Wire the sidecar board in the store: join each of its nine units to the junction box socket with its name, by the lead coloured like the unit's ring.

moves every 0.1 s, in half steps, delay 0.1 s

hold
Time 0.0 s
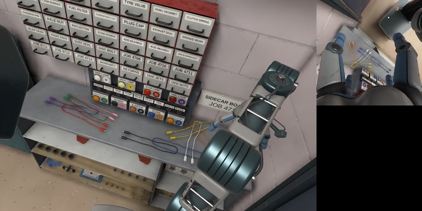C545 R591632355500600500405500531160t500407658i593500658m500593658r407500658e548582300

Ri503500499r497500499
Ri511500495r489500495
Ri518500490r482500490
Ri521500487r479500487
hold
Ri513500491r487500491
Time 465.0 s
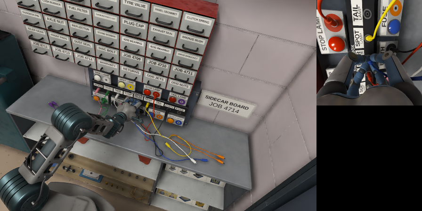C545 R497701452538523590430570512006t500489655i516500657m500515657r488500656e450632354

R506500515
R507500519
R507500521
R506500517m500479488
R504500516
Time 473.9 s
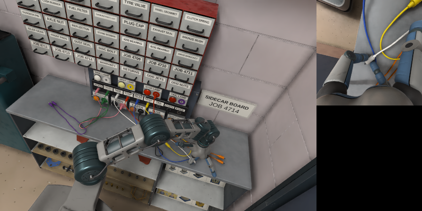C545 R583731387500600500568500573013t500484657i624500638m500516657r376500638e518644363

Rt500504500m500496500
Rt500502498m500496497r501500501
Rt500506496i497500503m500489494r504500504
Rt500510494i493500506m500483490r507500506
Ri493500506
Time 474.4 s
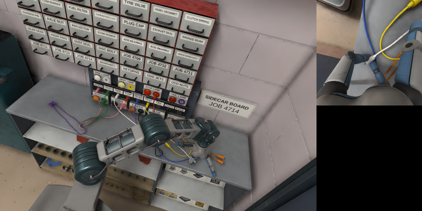C545 R583731387501600500568500573009t500486657i624500639m500514657r377500639e518644363

Rt500510495i493500506r507500505
Ri493500505m500484491r507500505
Ri493500505r507500505
Ri493500505r507500505
Ri493500505r507500505
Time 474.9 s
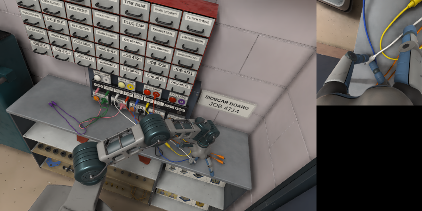C545 R583731387501600500568499573007t500487656i612500648m500513656r388500648e518644363

R500500500500500500500i493500505r507500504
Ri496500503r507500504
Ri499500500r507500504
Ri503500498r507500503
hold
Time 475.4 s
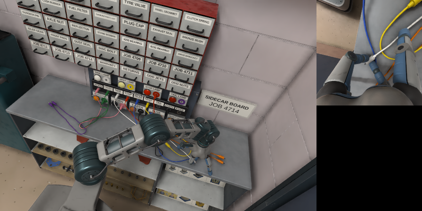C545 R583731387501600500568499573007t500487656i606500652m500513656r397500653e518644362

Rt500507496i506500496m500488493r497500498
Rt500501499i510500493m500497498r486500492
Rt500496501i514500488m500504501r479500487
Rt500495501m500505501
Ri508500493m500505501r488500491
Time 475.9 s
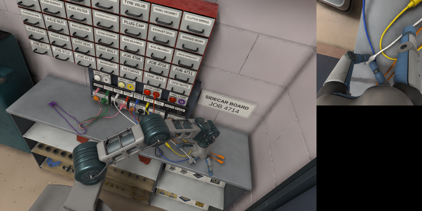C545 R583731387501600500568499573010t500485656i616500645m500514657r390500649e518644362

Rt500496501m500504501r492500493
hold
Rt500498501m500503501
R497502503
R493500506m500502501
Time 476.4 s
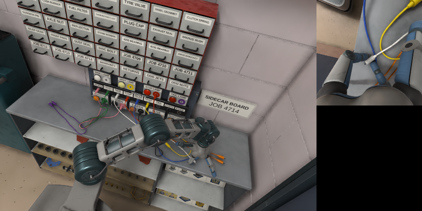C545 R583731387501600500568499573018t500482657i624500639m500518657r376500638e518644363

R493504506m500501500
R497510503t500503499i499500500m500494498r502500502
Rt500506497i496500503m500489495r504500504
Rt500507496i493500506m500487494r507500506
R500508502t500505498i493500505m500492496r507500505
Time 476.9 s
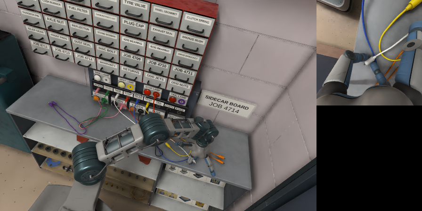C545 R582732388500600500568500573010t500485656i621500640m500514655r378500640e518644363

Rt500501500i493500505m500497499r507500505
Rt500503499i493500505m500494497r507500505
Rt500506497i493500505m500489494r507500505
Rt500508496i493500505m500487493r507500505
Ri493500505r507500505
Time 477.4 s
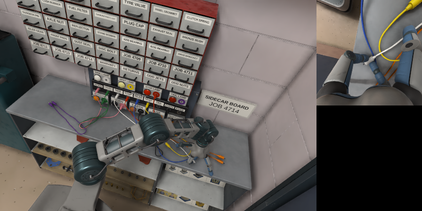C545 R582732388500600500568500573009t500485655i612500647m500513655r388500647e518644363

Ri493500504r507500504
Ri493500504r507500504
Ri492500504r507500504
Ri493500504r507500503
R500498500
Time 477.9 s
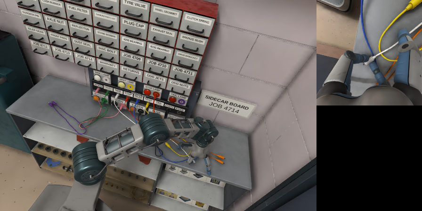C545 R582732388501600500568500573008t500486655i603500653m500513655r398500653e518644363

R500486500
R500474500500492500500
R500474498500480500500
R500480498500464500500
R499484496500448500500
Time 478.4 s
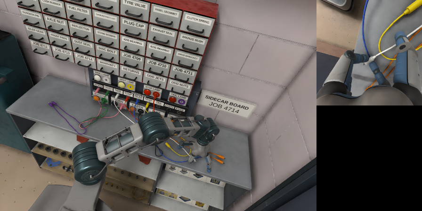C545 R582728388500600500563500578008t500486655i598500656m500513655r403500655e517642363

R497486495500436500500
R496488493498430500500
R494492491498430500500
R492496492500430500500e491496496
R489500490500430500500
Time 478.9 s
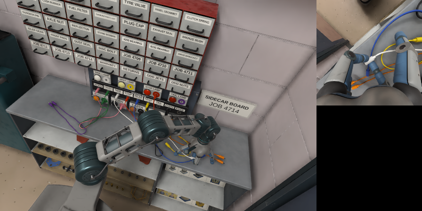C545 R581725386500600500511500599008t500486655i598500656m500513655r403500655e516638361

R489502490498434500500
R491504490498444500500
R494506491500454500500
R494512491500468500500
R494522491500484500500
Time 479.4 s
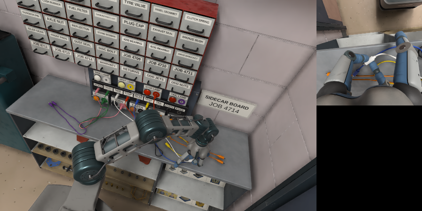C545 R578725383500600500453500588008t500486655i598500656m500513655r403500655e514637360

R496526491500494500500
R496524493
R499516494
hold
hold
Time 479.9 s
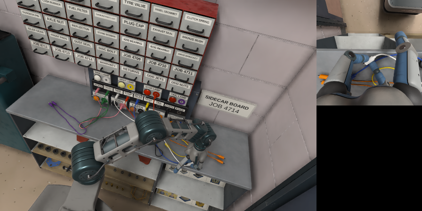C545 R578730381501600500449500586008t500486655i598500656m500513655r401500654e514638360

hold
R496504501507498486500
R496504499518498471500t500505498m500491495
R491500496522498464500t500503499m500494497
R495500495521500462500t500502500m500496498r501500501
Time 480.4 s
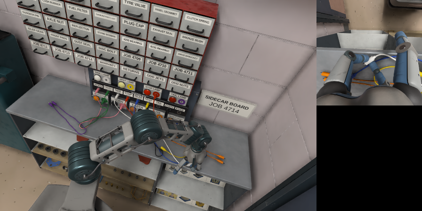C545 R577731381515598509449500586008t500486655i598500656m500513655r402500655e505633356

R493500498521500462500t500501500m500497499
R493500496523500461500i502500499m500498499r498500499e447490468
R495502495523500461500i504500498r496500498
R495504497521500462500i506500497r494500497
R496506499521500462500t500501500i507500496m500498500r493500497
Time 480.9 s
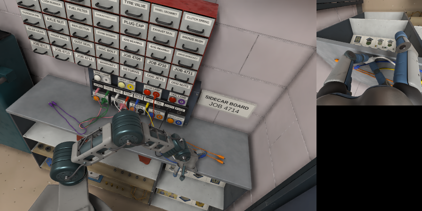C545 R576731381545585527448500586010t500485656i599500655m500514655r401500655e493630349

R495508497523500461500i506500496m500499500r494500497
R497508497523500461500i505500497r495500497
R498510499523500461500i504500497r496500497
R498512499523500461500i504500498r496500498
R498514499523500461500r497500498
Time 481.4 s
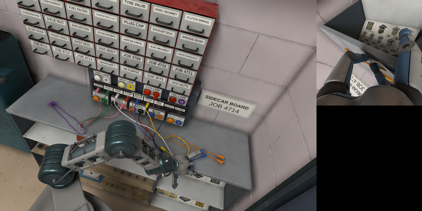C545 R576732381570557542448500586010t500485656i607500651m500514656r393500651e491636342

R500516498523500461500r498500499
R500518498520500464500i501500499r499500499
R500514498513500478500i501500499
hold
R500510502500500498500
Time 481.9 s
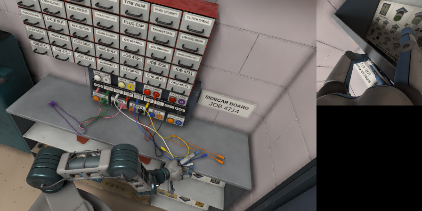C545 R576733380583525550449500586011t500485656i610500649m500515656r390500649e494656334

Rr499500500
R502510501
hold
Rt500509495i501500499m500485492r499500499
Rt500519488i499500500m500471480
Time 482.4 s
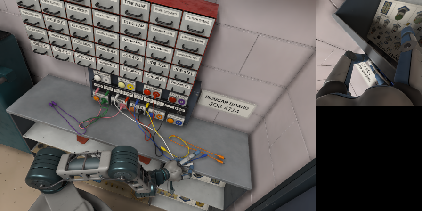C545 R576733380584523550449499586011t500485656i611500648m500515656r389500648e494657334

Rt500528480i495500503m500459465r501500501
Rm500460466r506500504
Ri495500503r507500505
Ri494500503r504500502
Rt500525484i494500503r500500499
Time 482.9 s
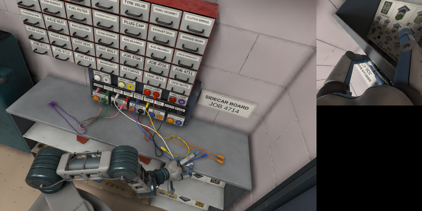C545 R576733380584523550449500586006t500488654i606500651m500513655r392500651e495657334

Rt500524485r505500502
Rr507500503
Rr519500509
Rr520500508
Rr520500507
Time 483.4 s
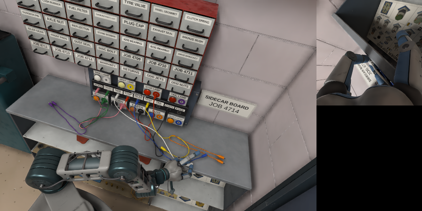C545 R576733380584523549449500586006t500488655i601500654m500513655r404500657e494657334

Rr520500506
Rr521500504
Rr521500503
Rr521500502
hold
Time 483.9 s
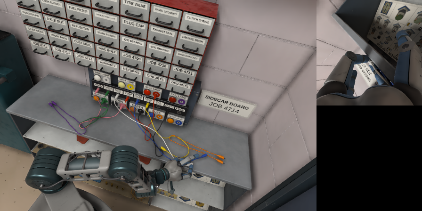C545 R576733380584523549449500586006t500488655i601500654m500513655r432500664e495657334

hold
R500498498
R499486494
R497470488499498502500
R496458484497498503500e491452490
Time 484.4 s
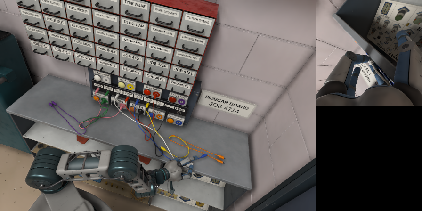C545 R575731379584524549449500586006t500488655i601500654m500512655r446500665e493653333

R495440479495498505500e491430488
R496424474494498510500e483408490
R498406484495498512500e474394502
R499400504495498512500e455396519
R493406531492498510500e441406537
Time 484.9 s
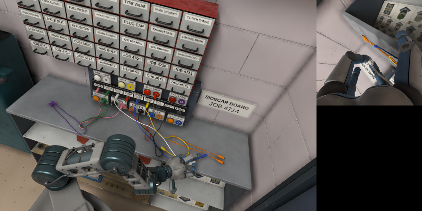C545 R574712374581532549448500586006t500487655i601500654m500512655r446500665e486629333

R480420554492498510500
R469452576494498510500
R461478584496498509500
R463492575498498507500
R471494559497500505500
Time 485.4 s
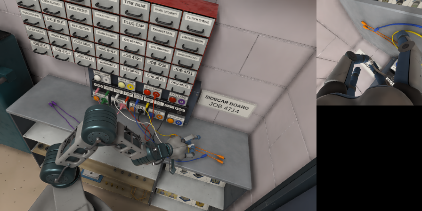C545 R568698389577541549447500585006t500487655i601500654m500512655r446500665e474617343

R481496540497500503500
R488498526
R495500512
hold
hold
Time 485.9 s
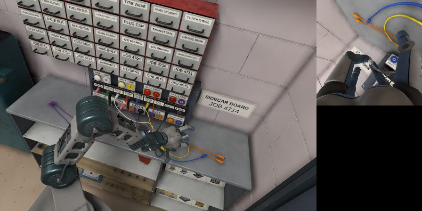C545 R563697399576544548446500584006t500487655i601500654m500512655r446500665e469616348

hold
Ri493500502r508500498
Ri483500507r521500498
Ri480500507r521500498
Ri480500506r520500496
Ri479500505r517500496
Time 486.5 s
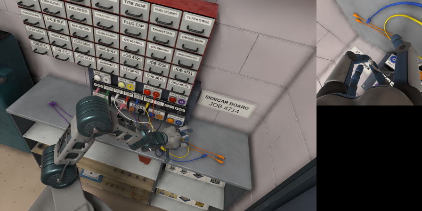C545 R563697399576544548446500584006t500487655i582500660m500512655r466500663e469616348

Ri479500503r512500496
Ri479500502r509500496
Ri479500501
Ri479500500
hold
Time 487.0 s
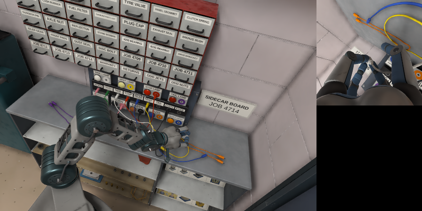C545 R563697399576544548446500584006t500487655i555500664m500512655r479500658e469616348

hold
R485498506497496497500
R466494512496494491500
R449492517493490487500
R437492520489488482500
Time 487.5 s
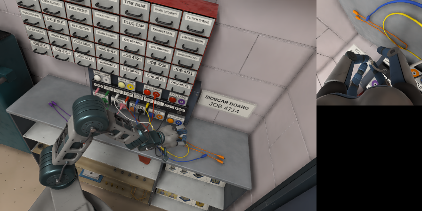C545 R556696401576541550443506582006t500487655i544500663m500512655r480500657e465615347

R418490526488484476500
R398486536485480471500
R386484538482478467500
R381482542481476465500e429500497
R379484542481476465500e425508498
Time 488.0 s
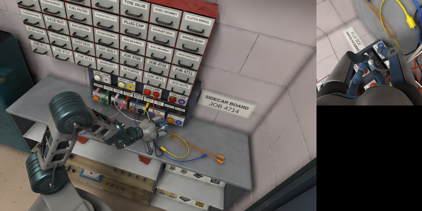C545 R529692410575528560434534567006t500487655i543500663m500512655r480500657e449613346

R378482540483476465500e428512501
R381482542483476465500e431514505
R382480541481478465500e430518509
R383482543481480465500
R383482545483482465500
